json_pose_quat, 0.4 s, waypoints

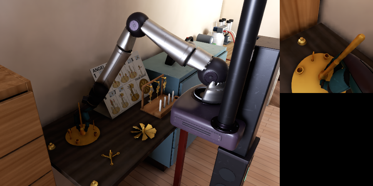R 570 265 32, -26 24 -94, 93 33 -17, 9, tips 14 29 124, 15 63 125, 7 45 62, -10 43 56, -22 42 51. Base. Camera -196 796 740, 53 -69 -49, -79 -62 2
{"arm": {"position": [0.570, 0.265, 0.032], "rotation": [0.179, -0.577, -0.797, -0.021], "gripper": 0.009, "thumb": [0.014, 0.029, 0.124], "index": [0.015, 0.063, 0.125], "middle": [0.007, 0.045, 0.062], "ring": [-0.010, 0.043, 0.056], "little": [-0.022, 0.042, 0.051]}, "base": [0.000, 0.000, 0.000]}

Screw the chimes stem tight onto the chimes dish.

{"arm": {"position": [0.569, 0.265, 0.031], "rotation": [0.180, -0.576, -0.797, -0.020], "gripper": 0.016, "thumb": [0.014, 0.024, 0.124], "index": [0.015, 0.067, 0.125]}}
